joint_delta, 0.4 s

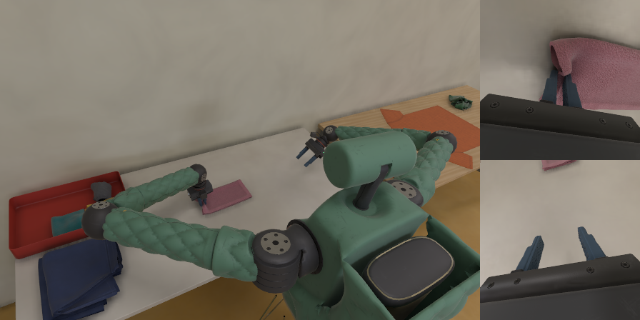R joints 87 75 -107 104 136 -55 -86, 676 -400 916, 0 74 -67, 100 0 0, 60. L joints 81 48 -103 109 80 -65 65, 699 173 817, 0 -14 -99, 3 -99 14, 11. Torso joints 704. Base. Camera -257 600 1990, 64 -41 -65, -48 -88 9

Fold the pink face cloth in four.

R500500500500500500501500 L502507509507507504497495
